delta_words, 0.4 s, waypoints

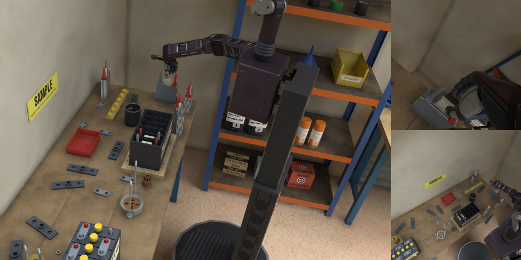R -11 1057 1891, 0 100 0, 15 0 99, 28, tips 13 19 104, 18 60 105, 3 60 105, -11 60 102, -23 62 92. Base. Camera 2011, 8 59 80, 99 -13 0

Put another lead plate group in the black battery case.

R left 2 down 39 tipaway 0 close 1t500500500i500500500m500500500r500499500l500500500 B500500500
